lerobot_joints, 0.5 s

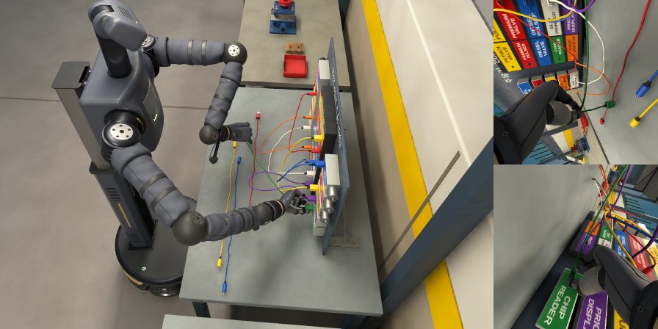R joints 71 49 -110 84 -83 -12 88, 661 -224 75, 90 -7 -44, 5 100 -6, 4, tips 17 34 124, 16 61 126, 6 45 63, -10 43 56, -22 42 51. L joints 91 1 -125 113 49 -115 88, 435 103 140, 15 81 -57, -98 18 0, 0, tips 15 -41 125, 16 -52 126, 7 -45 63, -10 -43 56, -22 -42 51. Torso joints 742. Base. Camera 435 -960 1260, 0 62 -78, 100 -1 0
{"right_j1.pos": 70.7, "right_j2.pos": 49.2, "right_j3.pos": -109.6, "right_j4.pos": 83.9, "right_j5.pos": -83.5, "right_j6.pos": -12.5, "right_j7.pos": 88.2, "right_grip.pos": 4, "right_thumb_x.pos": 17.2, "right_thumb_y.pos": 34.4, "right_thumb_z.pos": 124.3, "right_index_x.pos": 15.9, "right_index_y.pos": 61.3, "right_index_z.pos": 125.9, "right_middle_x.pos": 6.0, "right_middle_y.pos": 44.8, "right_middle_z.pos": 63.2, "right_ring_x.pos": -9.7, "right_ring_y.pos": 42.8, "right_ring_z.pos": 55.9, "right_little_x.pos": -21.7, "right_little_y.pos": 42.2, "right_little_z.pos": 51.2, "left_j1.pos": 90.9, "left_j2.pos": 1.0, "left_j3.pos": -125.4, "left_j4.pos": 112.8, "left_j5.pos": 48.9, "left_j6.pos": -114.6, "left_j7.pos": 87.6, "left_grip.pos": 0, "left_thumb_x.pos": 14.5, "left_thumb_y.pos": -41.0, "left_thumb_z.pos": 125.4, "left_index_x.pos": 16.4, "left_index_y.pos": -52.2, "left_index_z.pos": 125.8, "left_middle_x.pos": 6.7, "left_middle_y.pos": -44.9, "left_middle_z.pos": 62.8, "left_ring_x.pos": -10.0, "left_ring_y.pos": -43.2, "left_ring_z.pos": 55.7, "left_little_x.pos": -21.9, "left_little_y.pos": -41.7, "left_little_z.pos": 50.7, "t1.pos": 742.2, "forward.pos": 0.0, "left.pos": 0.0, "turn_left.pos": 0.0}

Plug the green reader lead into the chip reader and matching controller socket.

{"right_j1.pos": 70.8, "right_j2.pos": 48.7, "right_j3.pos": -109.4, "right_j4.pos": 82.9, "right_j5.pos": -84.8, "right_j6.pos": -12.5, "right_j7.pos": 89.7, "right_grip.pos": 0, "right_thumb_x.pos": 19.2, "right_thumb_y.pos": 69.8, "right_thumb_z.pos": 107.2, "right_index_x.pos": 22.9, "right_index_y.pos": 25.2, "right_index_z.pos": 106.8, "right_middle_x.pos": 6.0, "right_middle_y.pos": 44.7, "right_middle_z.pos": 63.3, "right_ring_x.pos": -10.4, "right_ring_y.pos": 42.6, "right_ring_z.pos": 56.0, "right_little_x.pos": -21.4, "right_little_y.pos": 42.2, "right_little_z.pos": 50.9, "left_j1.pos": 80.7, "left_j2.pos": -4.8, "left_j3.pos": -125.6, "left_j4.pos": 100.9, "left_j5.pos": 43.3, "left_j6.pos": -114.9, "left_j7.pos": 85.5, "left_grip.pos": 0, "left_thumb_x.pos": 16.7, "left_thumb_y.pos": -60.3, "left_thumb_z.pos": 118.2, "left_index_x.pos": 19.9, "left_index_y.pos": -33.3, "left_index_z.pos": 118.5, "left_middle_x.pos": 6.7, "left_middle_y.pos": -45.0, "left_middle_z.pos": 62.8, "left_ring_x.pos": -10.4, "left_ring_y.pos": -42.8, "left_ring_z.pos": 55.7, "left_little_x.pos": -21.4, "left_little_y.pos": -41.5, "left_little_z.pos": 51.0, "t1.pos": 742.5, "forward.pos": 0.0, "left.pos": 0.0, "turn_left.pos": 0.0}
